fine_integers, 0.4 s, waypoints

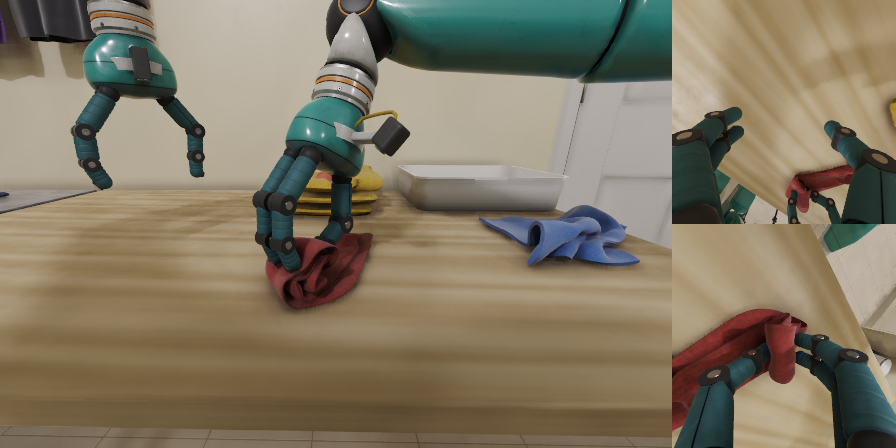R 445 35 816, -32 26 -91, -67 62 41, 21, tips 0 -20 146, 12 18 146, -12 18 147. L 562 236 883, 0 -1 -100, 72 -69 1, 91, tips 0 54 146, 12 -54 147, -12 -54 147. Base. Head 0 17. Camera 185 0 927, 96 0 -30, 0 -100 0
44466,3493,81626,11650,-26501,-5553,2118,0,-2013,14569,1152,1827,14639,-1151,1803,14652,56150,23649,88314,28817,12245,-18,9092,0,5432,14595,1152,-5369,14685,-1152,-5370,14700,0,0,0,0,3004

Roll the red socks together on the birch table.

44757,3266,81725,11906,-26769,-4959,2697,0,-2212,14550,1151,2189,14641,-1151,2163,14653,56146,23651,88312,28817,12243,-18,9148,0,5457,14591,1151,-5373,14680,-1152,-5374,14695,8,2,0,0,2995
